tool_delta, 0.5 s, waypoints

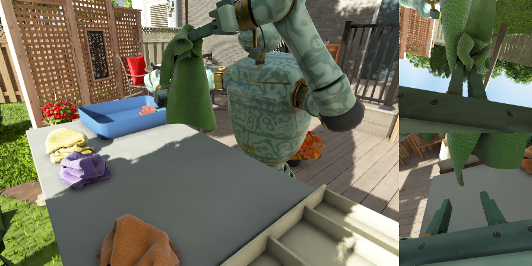R -49 248 760, 58 38 -72, -78 0 -63, 50. L -10 1 627, -83 31 46, -48 0 -88, 9. Base. Camera 1232, 0 39 92, 100 -1 0

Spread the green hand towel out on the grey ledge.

R514490559500496500496 L500500500500500500496 B500500500
